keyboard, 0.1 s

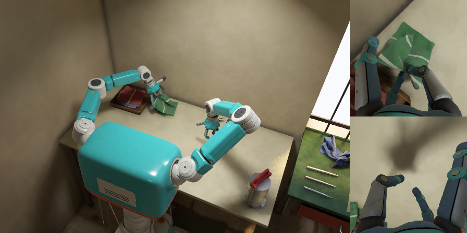R 194 1331 1185, 0 100 -1, -71 -1 -70, 27, tips 0 -21 123, 97 0 108, 0 20 123, -96 0 109. L -101 1364 1526, 37 93 4, 86 -32 -40, 0, tips 0 2 122, 75 0 122, 0 -11 122, -75 0 122. Base. Camera 1460, 0 71 71, 100 0 0

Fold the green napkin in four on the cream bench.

L> a6 f6 w3
